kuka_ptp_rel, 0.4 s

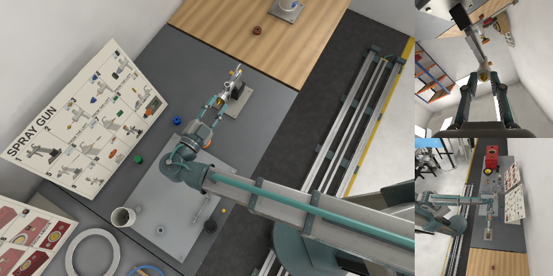R joints 37 75 103 107 -88 -100 132, 400 -542 164, -74 -68 1, 61 -66 44, 28. Torso joints 655. Base. Camera 518 -224 856, -8 -31 -95, -96 26 0

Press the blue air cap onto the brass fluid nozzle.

PTP_REL {A1 -1.38, A2 1.29, A3 2.1, A4 2.1, A5 4.11, A6 -1.22, A7 -0.62}
